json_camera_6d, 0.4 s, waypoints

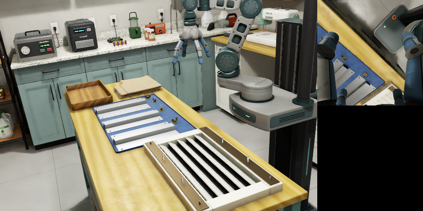R 166 -240 1570, 9 92 37, 36 32 -88, 160, tips 0 -93 158, 93 0 158, 0 93 158, -93 0 158. Base. Camera 650, -9 -92 -37
{"arm": {"position": [0.166, -0.240, 1.570], "rotation": [0.929, -0.215, 0.303, 0.360, 0.319, -0.877], "gripper": 0.160, "thumb": [0.000, -0.093, 0.158], "index": [0.093, 0.000, 0.158], "middle": [0.000, 0.093, 0.158], "ring": [-0.093, 0.000, 0.158]}, "base": [0.000, 0.000, 0.000]}

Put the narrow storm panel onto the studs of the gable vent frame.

{"arm": {"position": [0.118, -0.204, 1.564], "rotation": [0.973, -0.162, 0.163, 0.210, 0.344, -0.915], "gripper": 0.137, "thumb": [0.000, -0.075, 0.157], "index": [0.077, 0.000, 0.157], "middle": [0.000, 0.077, 0.157], "ring": [-0.077, 0.000, 0.157]}, "base": [0.000, 0.000, 0.000]}
